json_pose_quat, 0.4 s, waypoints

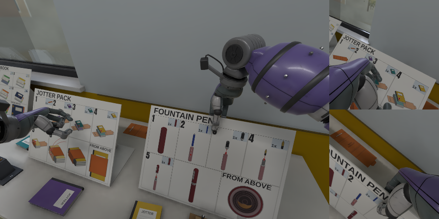R 534 1 238, -50 0 -87, 86 11 -50, 8, tips 15 33 124, 21 57 126, 4 56 125, -12 56 122. L 404 423 232, 54 -54 -64, -70 -71 0, 34, tips 15 -13 109, 15 -80 110, 6 -44 74, -10 -41 66. Base. Head 19 33. Camera 148 29 528, 80 27 -54, 32 -95 0
{"right": {"position": [0.534, 0.001, 0.238], "rotation": [0.194, -0.643, -0.720, 0.172], "gripper": 0.008, "thumb": [0.015, 0.033, 0.124], "index": [0.021, 0.057, 0.126], "middle": [0.004, 0.056, 0.125], "ring": [-0.012, 0.056, 0.122]}, "left": {"position": [0.404, 0.423, 0.232], "rotation": [0.161, 0.838, -0.345, 0.390], "gripper": 0.034, "thumb": [0.015, -0.013, 0.109], "index": [0.015, -0.080, 0.110], "middle": [0.006, -0.044, 0.074], "ring": [-0.010, -0.041, 0.066]}, "base": [0.000, 0.000, 0.000], "head": [0.327, 0.568]}

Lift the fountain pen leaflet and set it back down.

{"right": {"gripper": 0.001, "thumb": [0.015, 0.039, 0.124], "index": [0.021, 0.057, 0.125], "middle": [0.004, 0.052, 0.125], "ring": [-0.012, 0.052, 0.122]}, "left": {"index": [0.015, -0.080, 0.111], "ring": [-0.010, -0.040, 0.067]}}
